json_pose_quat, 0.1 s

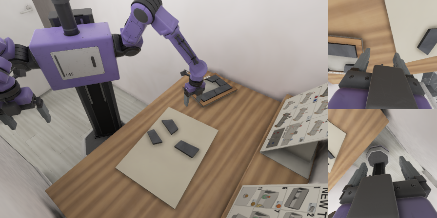R 446 -155 1073, 0 0 -100, 0 -100 0, 94. L 318 512 862, 0 0 -100, 18 -98 0, 68. Base. Camera 953 143 1564, -65 21 -73, 30 95 2
{"right": {"position": [0.446, -0.155, 1.073], "rotation": [0.002, 1.000, 0.001, -0.002], "gripper": 0.094}, "left": {"position": [0.318, 0.512, 0.862], "rotation": [0.001, -0.996, -0.093, -0.001], "gripper": 0.068}, "base": [0.000, 0.000, 0.000]}

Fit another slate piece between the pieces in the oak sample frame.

{"right": {"rotation": [0.001, 1.000, 0.001, -0.002]}, "left": {"position": [0.357, 0.449, 0.860], "rotation": [-0.002, -0.996, -0.092, -0.002]}}
